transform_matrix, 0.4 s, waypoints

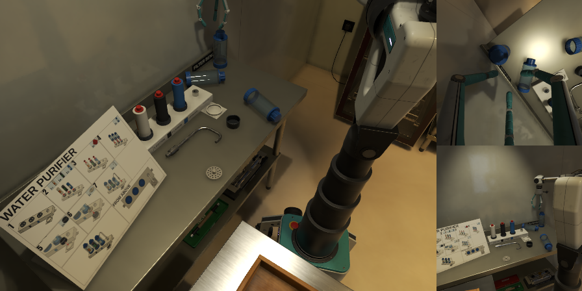R 578 -556 242, 7 -2 -100, -5 100 -2, 60, tips 0 -36 199, 32 18 200, -31 18 199. Base. Camera 270 683 884, 15 -65 -74, -97 -23 0
matrix: -0.996 -0.051 0.071 0.578 -0.052 0.998 -0.020 -0.556 -0.069 -0.023 -0.997 0.242; gripper: 0.060; thumb: 0.000 -0.036 0.199; index: 0.032 0.018 0.200; middle: -0.031 0.018 0.199
base: 0.000 0.000 0.000

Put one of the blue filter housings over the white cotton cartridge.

matrix: -0.997 -0.004 0.071 0.561 -0.006 1.000 -0.030 -0.619 -0.071 -0.031 -0.997 0.211; middle: -0.032 0.018 0.199
base: 0.000 0.001 0.000
